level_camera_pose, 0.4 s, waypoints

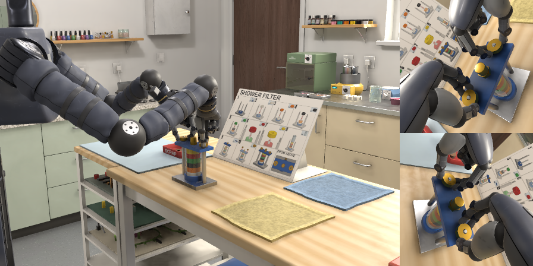R 4 369 1431, 0 100 0, 7 0 100, 21, tips 13 30 124, 24 64 124, 6 67 125, -10 43 56, -22 42 51. L -63 369 1520, 0 100 0, -100 0 -2, 21, tips 19 -30 124, 24 -67 125, 6 -64 124, -10 -42 56, -22 -41 51. Base. Camera 1370, 0 23 97, 100 2 0
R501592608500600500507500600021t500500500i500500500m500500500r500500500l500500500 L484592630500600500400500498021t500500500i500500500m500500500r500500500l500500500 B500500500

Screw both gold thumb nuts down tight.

R501592608500600500510500599006t503520493i498494498m500492497 L484592630500600500400500502007t496484494i499509497m501504498r500498499 B501500500
